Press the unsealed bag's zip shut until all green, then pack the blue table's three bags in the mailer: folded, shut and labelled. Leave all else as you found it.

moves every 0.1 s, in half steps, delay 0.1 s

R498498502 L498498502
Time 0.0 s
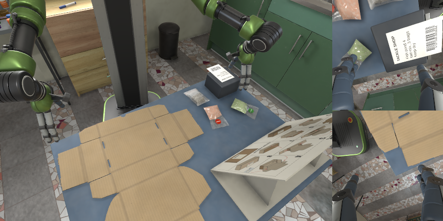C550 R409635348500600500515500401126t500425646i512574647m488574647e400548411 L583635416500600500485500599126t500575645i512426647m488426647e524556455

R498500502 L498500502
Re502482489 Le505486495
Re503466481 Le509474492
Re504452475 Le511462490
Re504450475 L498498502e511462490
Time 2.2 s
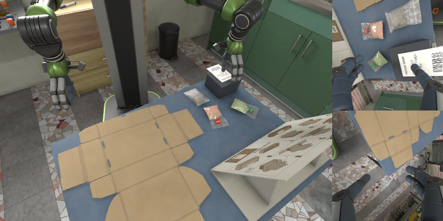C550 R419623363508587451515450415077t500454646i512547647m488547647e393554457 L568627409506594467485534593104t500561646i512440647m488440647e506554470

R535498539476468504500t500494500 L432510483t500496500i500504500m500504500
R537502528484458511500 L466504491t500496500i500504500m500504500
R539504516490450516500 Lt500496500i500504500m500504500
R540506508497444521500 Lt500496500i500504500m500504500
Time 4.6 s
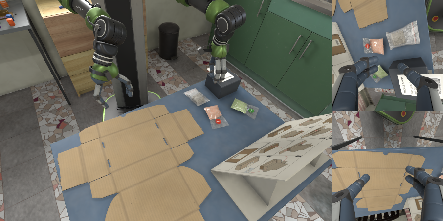C550 R459629371522597490577489563080t500451646i512548647m488548647e402553448 L555629405505594466485534593041t500530646i512472647m488472647e502554474

R540508500500440522500 Lt500494500i500505500m500505500
R539506502502442522500 Lt500494500i500505500m500505500
R533504501501454518500 Lt500494500i500505500m500505500
R523502502500468512500 Lt500494500i500505500m500505500
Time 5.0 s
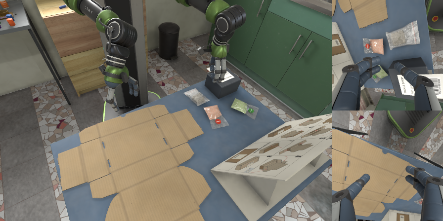C550 R466631371511599496551498586080t500451646i512548647m488548647e407552445 L555629405505594466485534593028t500522646i512478647m488478647e502554474

R510500500499482506500 Lt500494500i500505500m500505500
R502500502 Lt500494500i500506500m500506500
R498500502500498500500 Lt500494500i500506500m500506500
Li500506500m500506500
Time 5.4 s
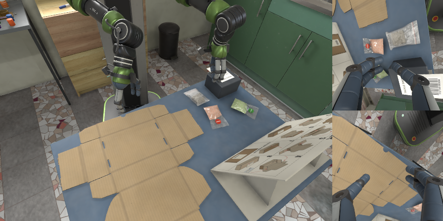C550 R469632371506600497537500593080t500451646i512548647m488548647e409551443 L555629405505594466485534593015t500515646i512484647m488484647e502554474

Lt500496499i500503499m500503499
Lt500487494i500510496m500510496
Lt500499500i500502500m500502500
hold
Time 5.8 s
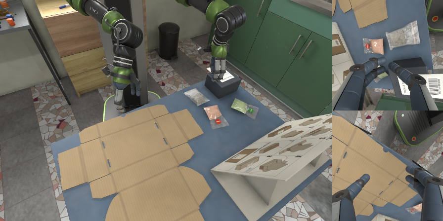C550 R469632371506600498537500593080t500451646i512548647m488548647e409551443 L555629405505594466485534593001t500508644i512490646m488490646e502554474

R496498503 L496496501
Lt500503501
hold
R496498503 L498498502
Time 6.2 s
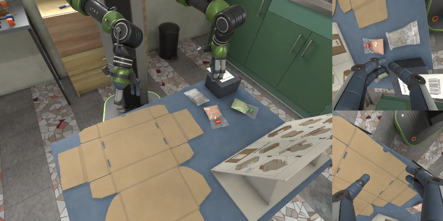C550 R469632372506600498537500593080t500451646i512548647m488548647e409552443 L555628405505594466485534593002t500510646i512491647m488491647e502554474

hold
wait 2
B501497503
B506489512
B513477525
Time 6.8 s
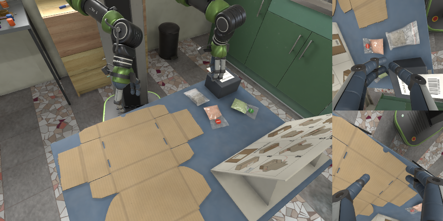C550 R469631372506600498537500593080t500451646i512548647m488548647e409552443 L555628405505594466485534593003t500511646i512491647m488491647e502554474

B520466539
B526456549
B531449557
R497500496 B534444562
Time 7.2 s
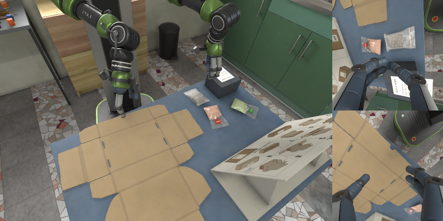C550 R469631364506600498526500597080t500451646i512548647m488548647e402552431 L550628408509594467474534590003t500511646i512491647m488491647e491554471

B534444564
B533446563
B530450558
B526457550
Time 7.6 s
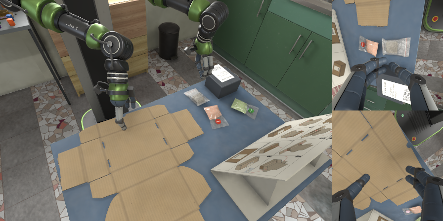C550 R470631352507600500508500600080t500451646i512548647m488548647e393551406 L542628409515594470458534584003t500511646i512491647m488491647e474554461

B520466539
B514477526
B506488513
hold
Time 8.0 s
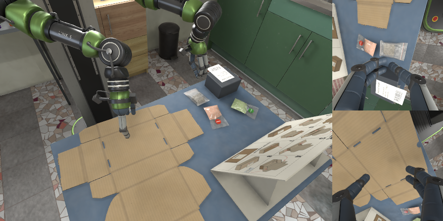C550 R472632345507600501498500600080t500451646i512548647m488548647e389552389 L538628410518594472450534580003t500511646i512491647m488491647e463554454

hold
hold
hold
hold
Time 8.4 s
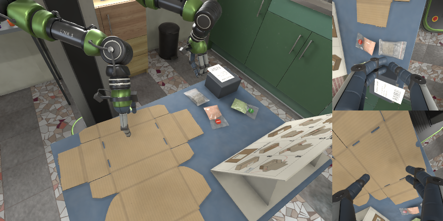C550 R473631347507600500497500600080t500451646i512548647m488548647e389552389 L539628412518594471450534579003t500511646i512491647m488491647e462554454

hold
hold
hold
hold
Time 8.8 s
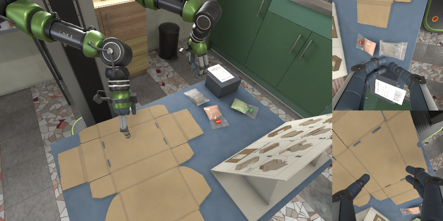C550 R472632346507600500498500600080t500451646i512548647m488548647e389552388 L538628410518594471450534580003t500511646i512491647m488491647e462554453

hold
hold
hold
R498502498 L498502498
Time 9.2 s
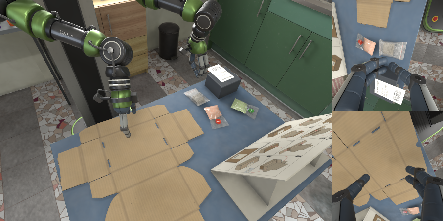C550 R473631346507600500497500600080t500451646i512548647m488548647e389552388 L538628411518594471450534580003t500511646i512491647m488491647e462554453

R498512500e500514500 L498512500e500514500
R498526500e500528500 L498526500e500528500
R498534502e500538500 L496534503e500538500
R498530502e500534500 L498528502e500534500
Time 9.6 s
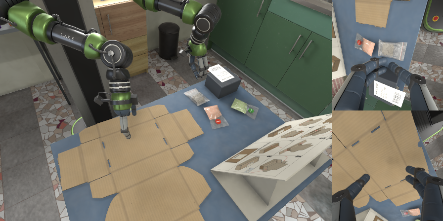C550 R473634346507600500497500600080t500451646i512548647m488548647e389553388 L538631411518594471450534580003t500511646i512491647m488491647e462556453

L498516500
hold
hold
hold
R497538496500502500500 L495524509513502508500
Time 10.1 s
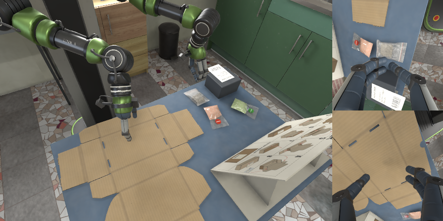C550 R473637346507600500497500600080t500451646i512548647m488548647e389558388 L538634411518594471450534580003t500511646i512491647m488491647e462560453

R499574492 L495550517527502516500
R500596490500504500500 L494572523536504523500
R502588489 L496578523538502524500
R501566494 L495576521534502521500
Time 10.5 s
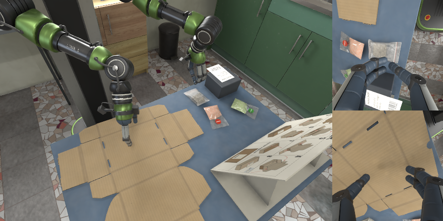C550 R473647345506600500499500600080t500451646i512548647m488548647e394556387 L538641413511598482449521583003t500511646i512491647m488491647e468560450

R496546499 L495568517527502516500
R488524504500498498500 L494558511516502510500
R477512508500494498500 L495548507
R463512512498490498500 L496532503
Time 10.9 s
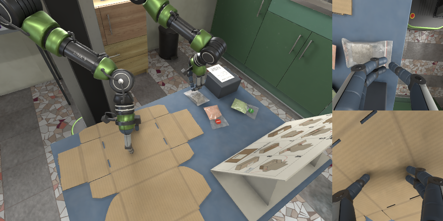C550 R473655344507600501499499600080t500451646i512548646m488548647e399554385 L537653416500600499449501586003t500511646i512491647m488491647e480557442

R452512514498486500500
R446512517498484500500
R446512517498482502500 L498508500
R454510514498486502500 L496490499500500500500m500498501
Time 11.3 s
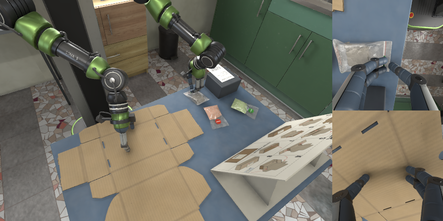C550 R468655346508600501493499600080t500450646i512547646m488548647e392557387 L537656417500600500449500586002t500510645i512491646m488492646e483557441

R465508510498490502500t500501500i500502501 L491474495i500498501
R475490508 L489474494
R481470507498498500500t500504500i500496501m500497500 L487488494i500499500
R483456507499510496500t500512500i500488500m500489499 L487514496m500501500
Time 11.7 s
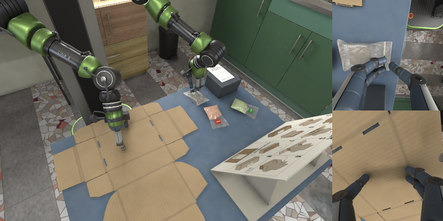C550 R463655347507600502487499599080t500451645i512546646m488548647e385558389 L536654416500600500449500586004t500511646i512490647m488490647e481558442

R483452507503522491500t500512500i500488500m500489500 L492528499i500501500
R478466512506538487500t500512500i500488500m500488500 L498526500
R472480515509550482500t500512500i500488500m500488500
R470490517509558480500t500512500i500488500m500488500 Lm500499500
